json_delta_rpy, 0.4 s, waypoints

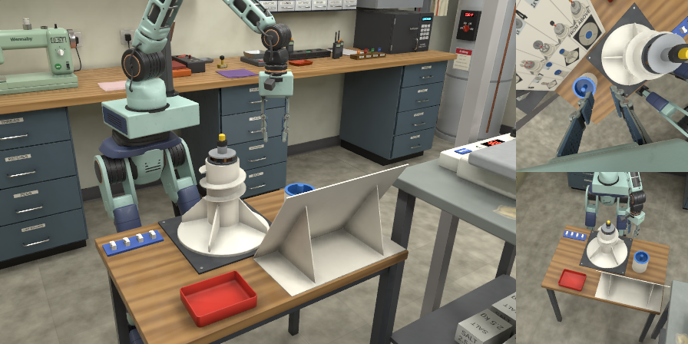R 480 187 307, 1 0 -100, -62 -79 -1, 40. Base. Camera 1421 -655 737, -71 58 -40, 63 77 1

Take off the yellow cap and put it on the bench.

{"arm": {"position": {"x": -54.9, "y": -133.7, "z": 47.2}, "rotation": {"roll": -0.2, "pitch": 0.6, "yaw": -28.0}}, "base": {"forward": -0.2, "left": 0.0, "turn_left": 0.0}}
